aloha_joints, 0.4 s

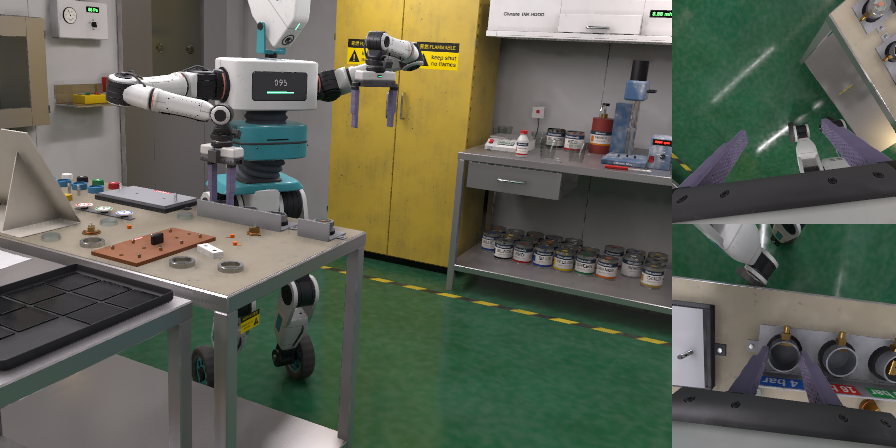R joints 87 70 -101 129 -100 80 -59, 340 -283 43, 0 0 -100, 88 48 0, 53. L joints 125 51 -101 113 -63 97 -119, 382 219 272, 0 0 -100, 0 -100 0, 128. Torso joints 363. Base. Camera 2217 -1032 512, -82 51 -25, 51 86 5
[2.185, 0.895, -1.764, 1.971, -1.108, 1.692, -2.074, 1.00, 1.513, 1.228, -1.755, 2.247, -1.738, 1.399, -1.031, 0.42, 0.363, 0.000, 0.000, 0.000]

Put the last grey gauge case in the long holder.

[2.185, 0.895, -1.764, 1.970, -1.108, 1.692, -2.074, 1.00, 1.498, 1.228, -1.761, 2.244, -1.755, 1.383, -1.031, 0.50, 0.363, 0.000, 0.000, 0.000]
